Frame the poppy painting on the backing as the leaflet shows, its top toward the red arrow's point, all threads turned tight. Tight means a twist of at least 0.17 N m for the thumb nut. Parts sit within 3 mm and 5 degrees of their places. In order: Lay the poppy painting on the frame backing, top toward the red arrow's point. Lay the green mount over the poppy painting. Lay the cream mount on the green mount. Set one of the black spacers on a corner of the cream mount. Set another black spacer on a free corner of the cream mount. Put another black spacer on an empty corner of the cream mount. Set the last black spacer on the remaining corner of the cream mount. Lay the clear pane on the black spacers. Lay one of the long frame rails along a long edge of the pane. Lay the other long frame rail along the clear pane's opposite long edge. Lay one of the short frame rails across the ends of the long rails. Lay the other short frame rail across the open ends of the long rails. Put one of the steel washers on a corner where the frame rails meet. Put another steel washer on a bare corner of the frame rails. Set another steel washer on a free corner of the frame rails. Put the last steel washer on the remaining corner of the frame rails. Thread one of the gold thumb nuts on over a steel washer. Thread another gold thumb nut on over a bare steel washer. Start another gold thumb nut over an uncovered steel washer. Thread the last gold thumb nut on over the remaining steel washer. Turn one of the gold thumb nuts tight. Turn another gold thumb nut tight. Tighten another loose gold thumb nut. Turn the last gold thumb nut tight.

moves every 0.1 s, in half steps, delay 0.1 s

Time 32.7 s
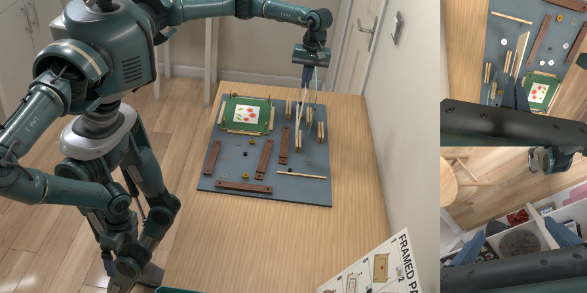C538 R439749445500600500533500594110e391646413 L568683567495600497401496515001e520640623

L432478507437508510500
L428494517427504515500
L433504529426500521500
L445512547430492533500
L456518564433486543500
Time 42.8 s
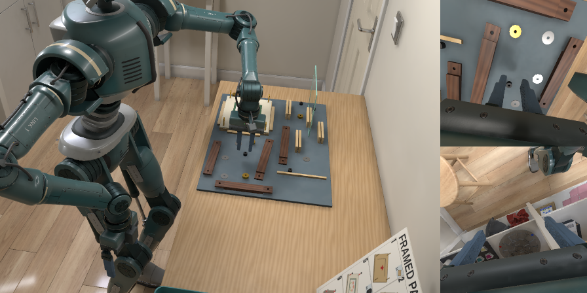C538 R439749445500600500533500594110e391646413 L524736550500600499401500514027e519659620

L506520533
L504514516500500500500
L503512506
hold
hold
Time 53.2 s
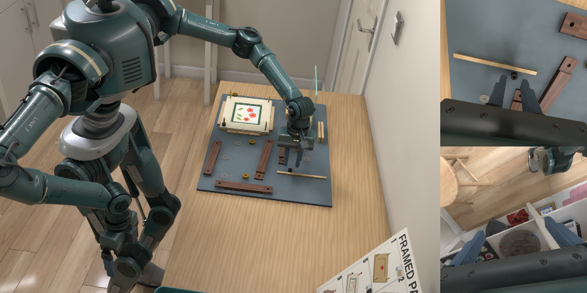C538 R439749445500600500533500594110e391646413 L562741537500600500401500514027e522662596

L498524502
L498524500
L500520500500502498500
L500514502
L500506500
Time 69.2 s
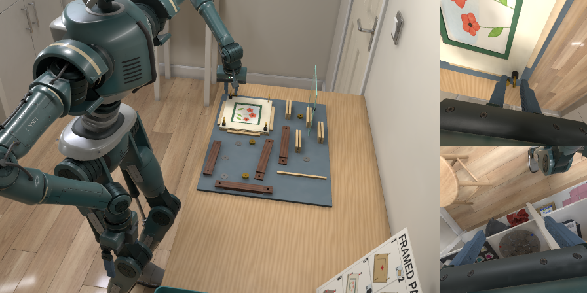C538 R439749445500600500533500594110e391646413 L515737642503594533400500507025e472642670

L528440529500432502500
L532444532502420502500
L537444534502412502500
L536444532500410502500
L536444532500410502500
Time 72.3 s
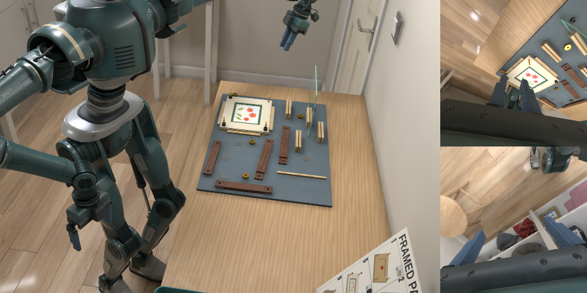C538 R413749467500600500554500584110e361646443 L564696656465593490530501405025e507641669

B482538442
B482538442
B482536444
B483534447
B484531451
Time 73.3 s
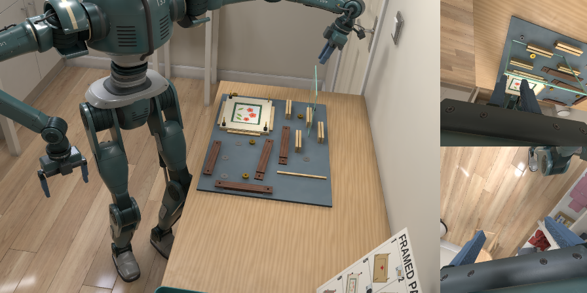C538 R385749512500600500581500558110e327646512 L596696633464593503493501400025e547641665

B497507489
hold
hold
hold
hold
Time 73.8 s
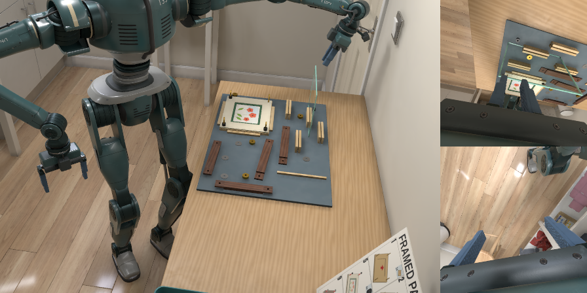C538 R384749516500600500583500556110e326646519 L597696630464593504490501400025e551641664

hold
L502518500
L502538498
L504560498502502500500
L506574497
L504582498
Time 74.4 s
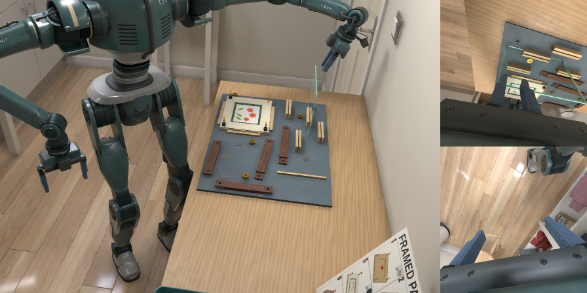C538 R384749516500600500583500556110e326646519 L598704630464593505490501401025e552643662

L500584498
L498586498
L498582500
L498576500
L498566500
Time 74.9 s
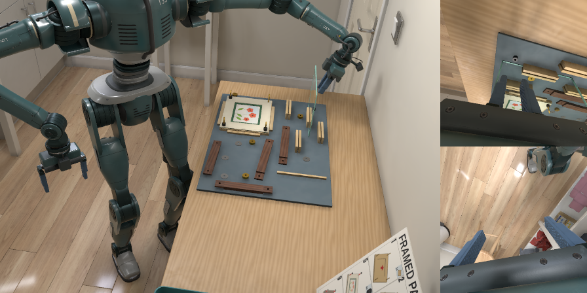C538 R384749516500600500583500556110e326646519 L598727630464593505489501401025e554649655

L500548500
L500532500
L500520500
L498512500
hold
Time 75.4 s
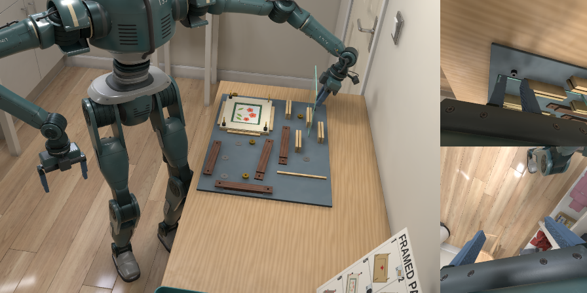C538 R384749516500600500583500556110e326646519 L598740630464593505489501401025e555654650

hold
L502500500
hold
L500500500
L498502500
L496514501
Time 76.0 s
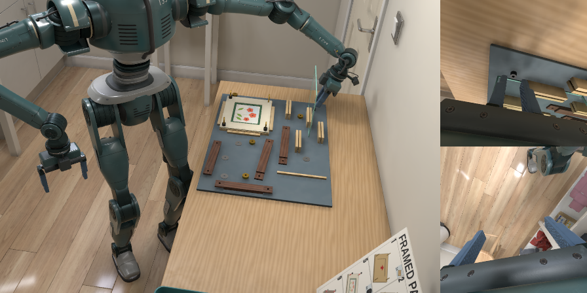C538 R384749516500600500583500556110e326646519 L598740630464593505489501401025e555654650

L494524501500500498500
L494526503
L496520502
L498514500
L500510498
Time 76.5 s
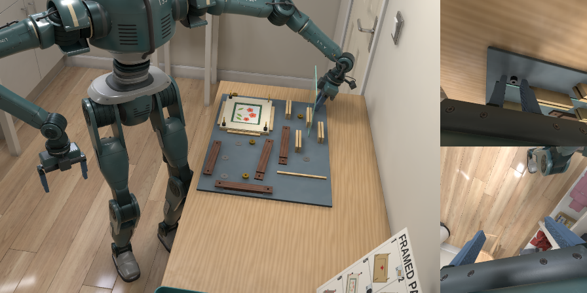C538 R384749516500600500583500556110e326646519 L596745630465593505489501401025e555656650

hold
hold
L500500502500500500475
hold
hold
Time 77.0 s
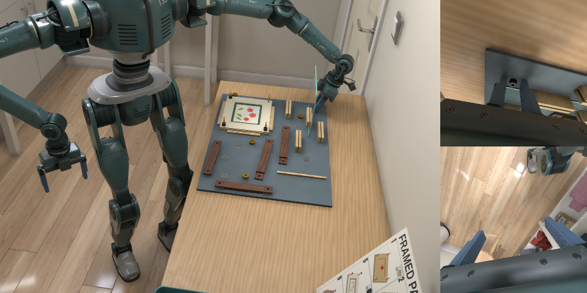C538 R384749516500600500583500556110e326646519 L596747630465593505489501401020e555657649

hold
L500496500
L502482500
L506466499
L506444497
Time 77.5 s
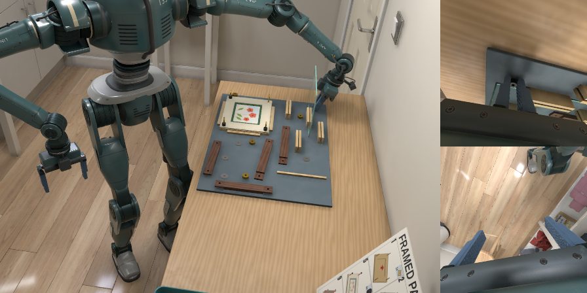C538 R384749516500600500583500556110e326646519 L597744630465594505489501401013e555655650

L506424499
L502410500
L500404500
L498402500
L498402500
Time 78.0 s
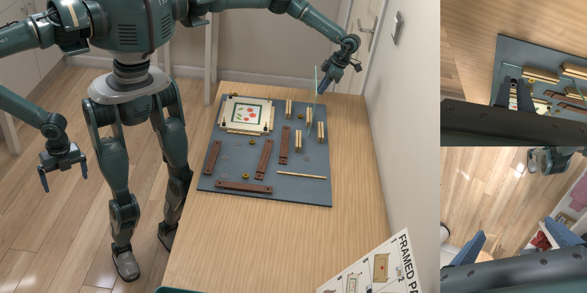C538 R384749516500600500583500556110e326646519 L598724630465594505489501401013e553647658

L498408502
L500416500
L500436500
L498458500
L500474500
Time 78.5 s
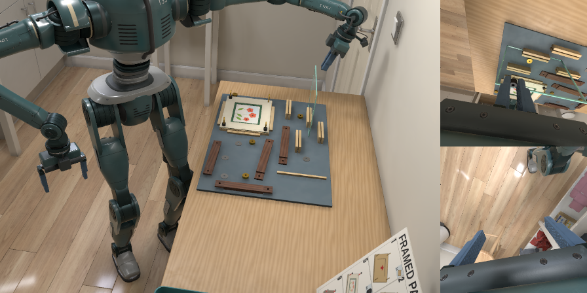C538 R384749516500600500583500556110e326646519 L597700630465594505489501401013e551642664

L500484500
hold
hold
hold
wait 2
B502497504
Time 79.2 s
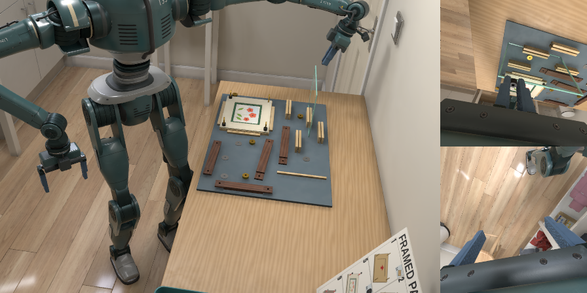C538 R384749516500600500583500556110e326646519 L597696630465594505489501401013e551642664

B504493511
B507488520
B510483527
B513479534
B515475540
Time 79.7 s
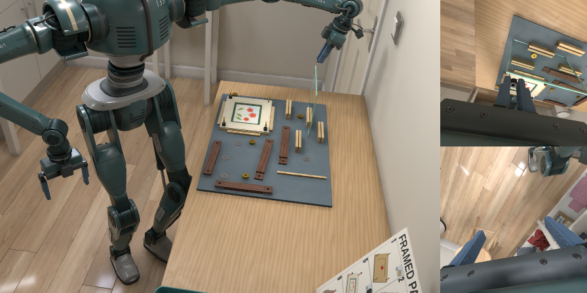C538 R387749507500600500579501561110e328646508 L593696635465594502496501400013e546642666

B517472545
B518470549
B520467554
B521466556
B522465558
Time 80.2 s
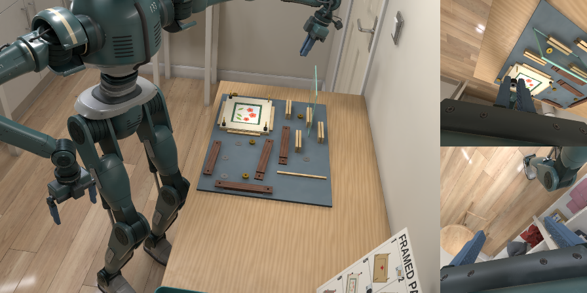C538 R400749483500600500566500575110e341646475 L578696648465594496515501401013e527642669

B522465558
B521466556
B521467554
B520469551
B518471548
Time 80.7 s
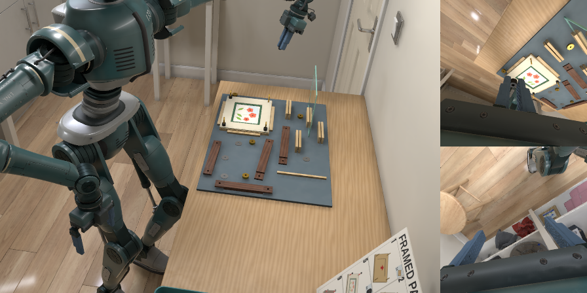C538 R420749460500600500548500587110e364646439 L558696659467594488536501407013e504642668

B515474542
B513478535
B511482529
B508487522
B505492514
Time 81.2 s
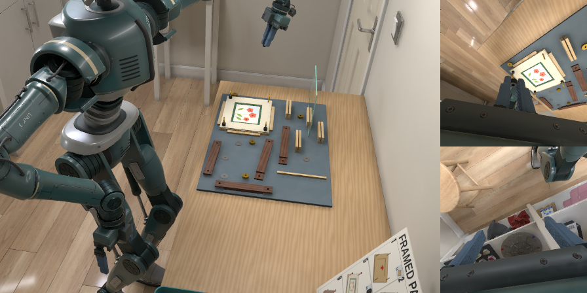C538 R436749447500600500536500593110e385646417 L544696663469594484549501413012e488642665

B502496507
hold
hold
hold
hold
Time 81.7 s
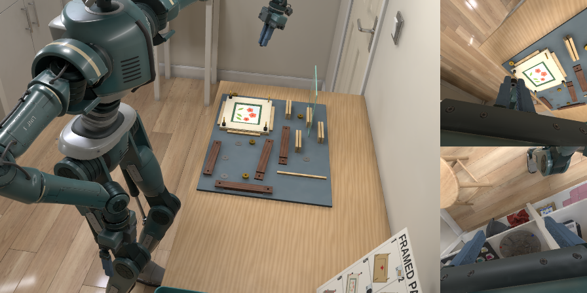C538 R438749446500600500534500594110e389646414 L542696664469594483550501414012e485642664

L501506494500514500500
L502514486500530500500
L503526475500548500500
L504534469500566500500
L507538463500580500500
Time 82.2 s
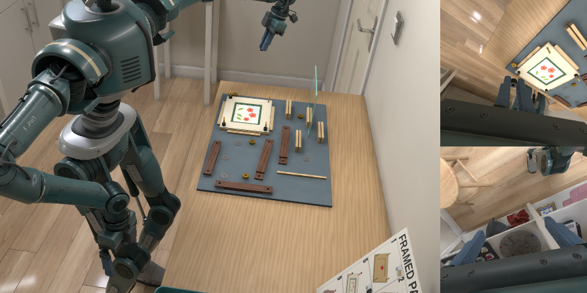C538 R438749446500600500534500594110e389646414 L543700660465593493524501403012e487643663

L511542460500588500500
L513544458500590500500
L513546458500592500500
L515544456498592498500
L515544456498590498500
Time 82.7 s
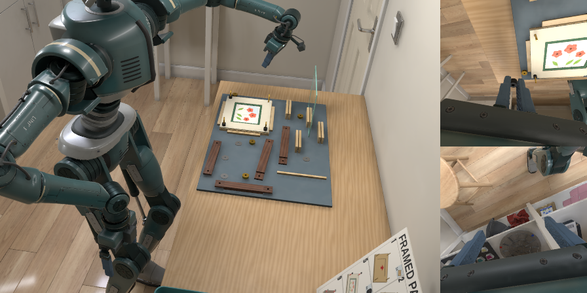C538 R438749446500600500534500594110e389646414 L546712649471593522442501418012e492645660

L517544456500588500500
L517542456500588500500e513504490
L515536460498576500500
L512528468498560500500
L506526481500538500500
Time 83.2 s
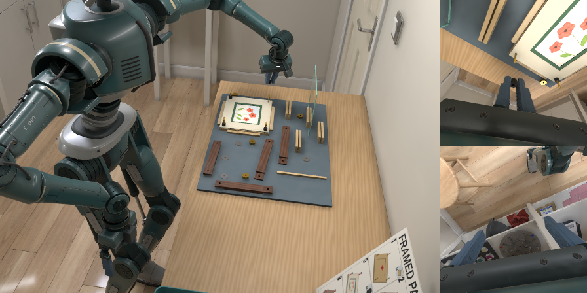C538 R438749446500600500534500594110e390646413 L551723637494593535401500483012e495647657

L503522492500518500500
L502518498500506500500
L502512500
hold
L500502500
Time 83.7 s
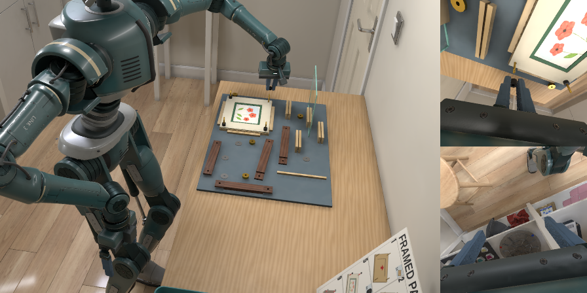C538 R438749446500600500534500594110e390646413 L551728636499593536400500497012e496649656

hold
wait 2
L500504500496500499500
L500508502494500499500
L500508502494500499500
L500510502494500499500
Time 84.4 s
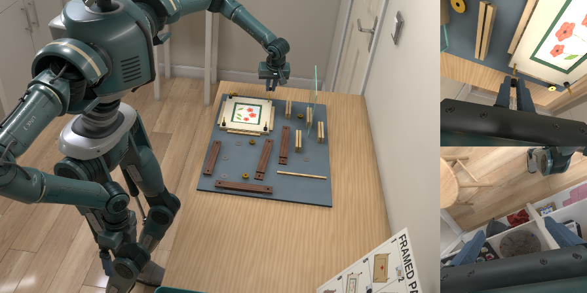C538 R438749446500600500534500594110e390646413 L551729636499594534400500497012e495649657

L500510502494500501500
L500510502
L500510500
L500510500
L500510500
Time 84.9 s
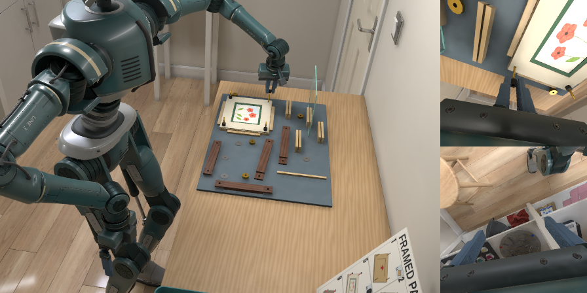C538 R438749446500600500534500594110e390646413 L551732636499595530400500497012e495650657

L500510500
L500510500
L500510502
L500510502
L500510502
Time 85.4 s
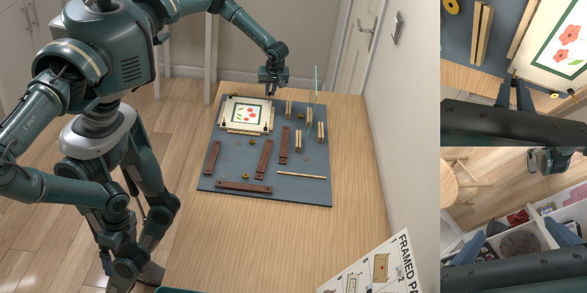C538 R438749446500600500534500594110e390646413 L551735636499595530400500497012e495650657

L500510502
L498510502
L500510502502500500500
L500512502504500499500
L500512500504500499500
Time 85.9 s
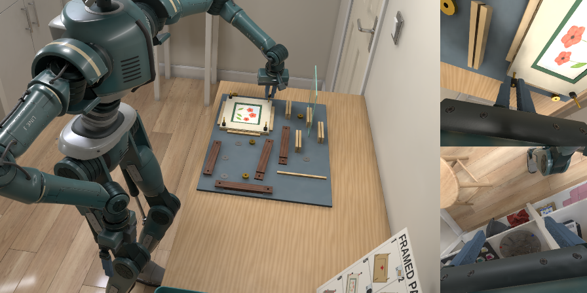C538 R438749446500600500534500594110e390646413 L551737636500595530400500497012e496651656

L500510500504500499500
L500510500504500499500
L500510498504500501500
L500510498
L500508500502500500500
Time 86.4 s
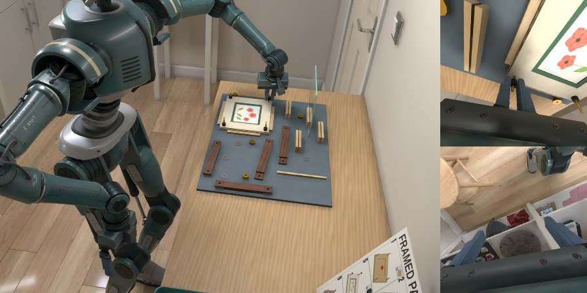C538 R438749446500600500534500594110e390646413 L551740636499594534400500497012e497653654

L500508500
L500510498
L500510498
L500506500
hold
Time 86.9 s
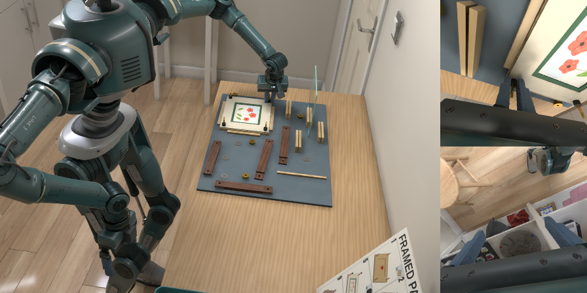C538 R438749446500600500534500594110e390646413 L551743636499594535400500497012e498654653

hold
L500502500500500500510
L500502500500500500509
hold
hold
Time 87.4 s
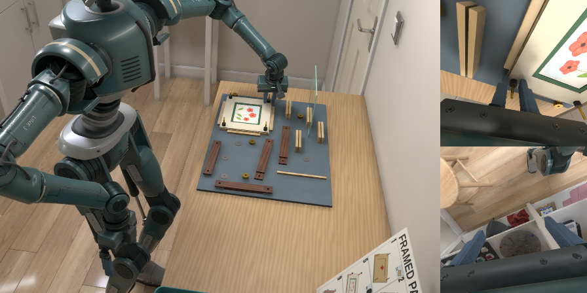C538 R438749446500600500534500594110e390646413 L551743636500594535400501497021e498654653

L500492500
L502476500
L509454493498502500505
L518436484494502501500
L533426472490504501500
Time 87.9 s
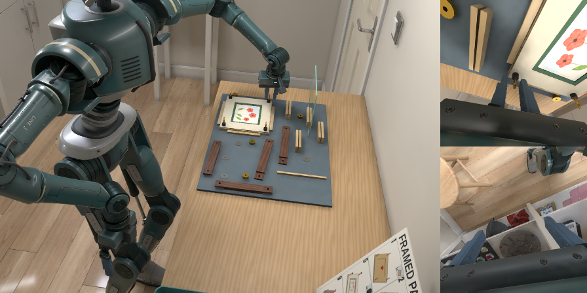C538 R438749446500600500534500594110e390646413 L553736635500594534400500498026e497652654

L546426462488506502500
L553428455486508502500e526482479
L555432453484508500500e531480474
L555432453484506500500
L553430455484508502500
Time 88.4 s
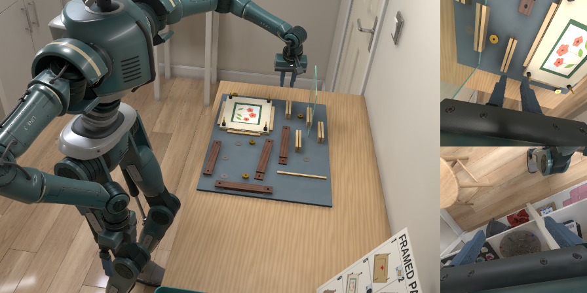C538 R438749446500600500534500594110e390646413 L566716624501598521400500504026e502647651

L555428453484508502500
L555430453486508500500
L555430453486508500500
L555430453484506500500
L545458460488506500500
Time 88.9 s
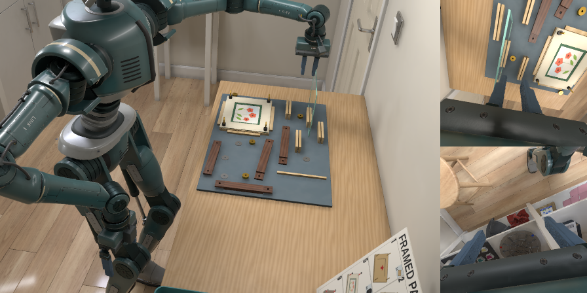C538 R438749446500600500534500594110e389646414 L581696611500600506401499511026e512643640

L531504474492504499500
L518532486496502501500
L508534497
L502526500
L500516500
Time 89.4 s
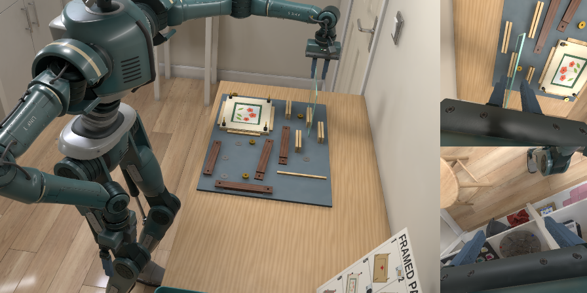C538 R438749446500600500534500594110e389647414 L587699606500600501401499514026e517643630

L500510500
hold
hold
hold
L500514502498500500500
L500528502
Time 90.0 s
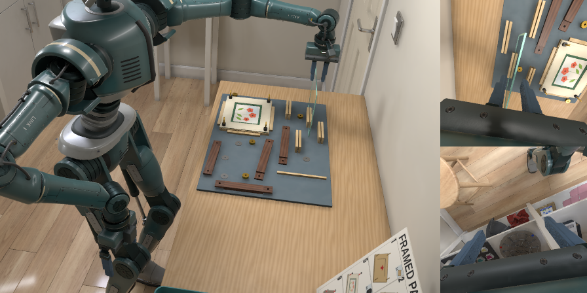C538 R438749446500600500534500594110e389647414 L587701605500600501401500514026e517644631

L500532500
L500530500
L498522500
L500512500500500500474
L500506500
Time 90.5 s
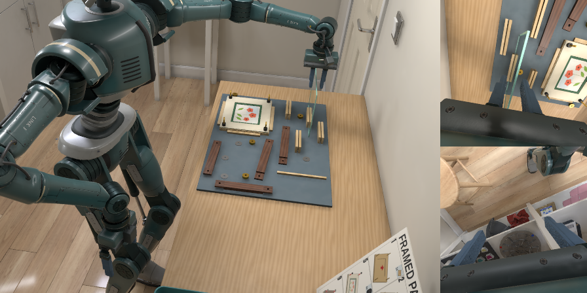C538 R438749446500600500534500594110e389647414 L587708606500600500401500514026e517647630

hold
hold
hold
hold
L500496500
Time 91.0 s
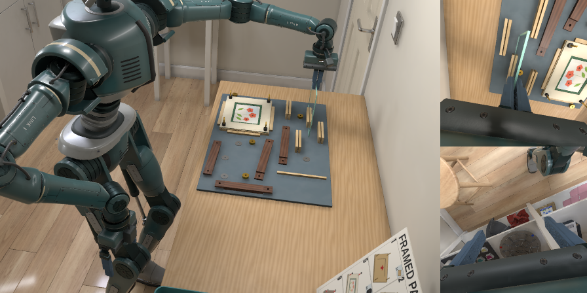C538 R438749446500600500534500594110e389647414 L587709606500600500401500514003e517648630

L500480500
L500462500
L496448501
L490434503
L482420504500500502500
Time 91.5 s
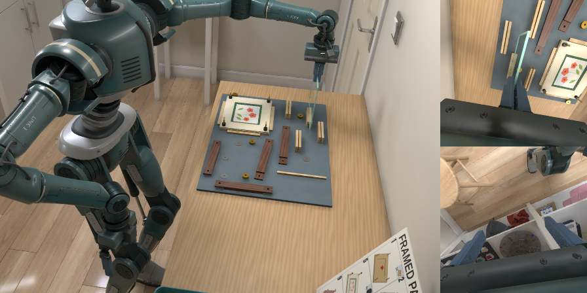C538 R438749446500600500534500594110e389647414 L586700606500600500401500514002e516645631

L476406503501500504500
L472400505496502502500
L477400511490502499500
L487404524473502495500
L496410533454502490500
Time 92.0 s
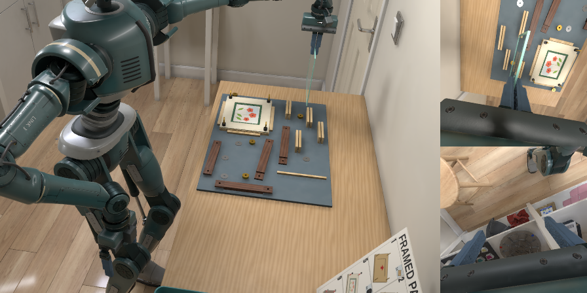C538 R438749446500600500534500594110e389647414 L581674608499600494401500515002e513636637

L500428544440498489500
L498452549431490495500
L484498546435478512500
L469538540441470532500
L460560533447466545500
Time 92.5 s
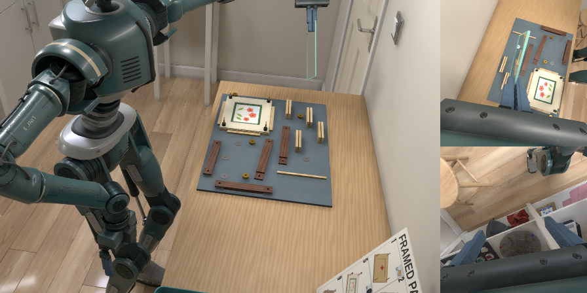C538 R438749446500600500534500594110e389647414 L578663620504580440400504500002e504638649

L458570532452464550500
L458574532454462552500
L458572532454464552500
L460570533452464550500
L462572533452464550500e474528515
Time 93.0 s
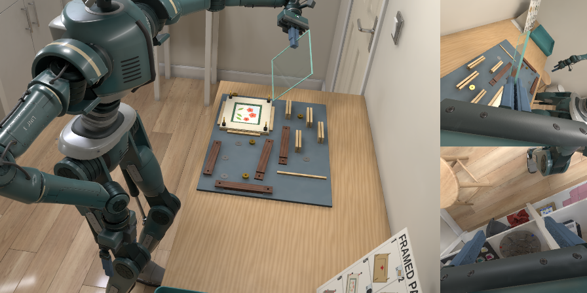C538 R438749446500600500534500594110e389646414 L566683629501544410415453476002e494649657

L462572535452464552500
L464570537452464552500
L465574539452464552500
L465572539454466548500
L457566542460464535500
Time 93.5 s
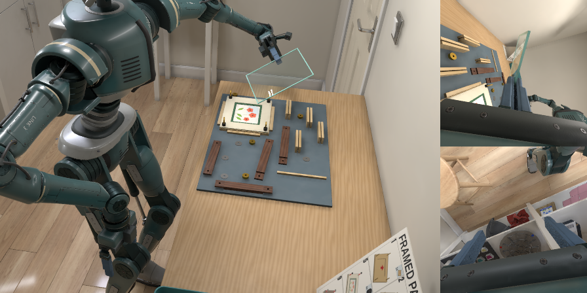C538 R438749446500600500534500594110e389646414 L555705640526502403463408488002e487663660

L449552541470464518500
L445510529498476484500
L445474511526488452500
L434460504531492440500
L422468506515496446500
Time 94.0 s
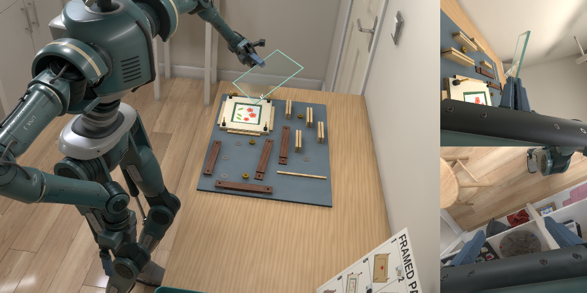C538 R438749446500600500534500594110e389646414 L541707646544495410451415480002e477656666

L419500512481500478500
L421528516451504508500
L437538510444500523500
L454536500453496524500
L461534495461494523500e467556496
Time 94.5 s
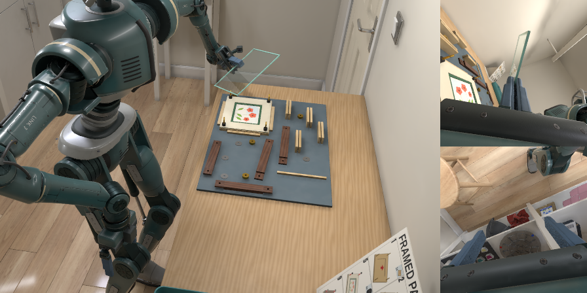C538 R438749446500600500534500594110e389646414 L521710649547469417447415501002e474660667

L464538486465484527500e460532503
L470540473470470532500e472504505
L482538454482460535500e487482510
L491534443494456535500
L494530440502456534500
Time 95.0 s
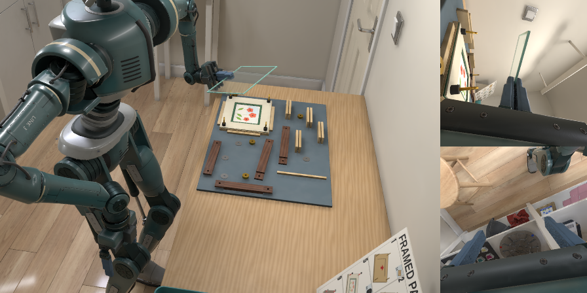C538 R438749446500600500534500594110e389646414 L514721641576468443470406513002e467665668

L496528440504456532500
L497526442506458530500
L496524450505464526500
L495518462503472520500
L497514474502482512500
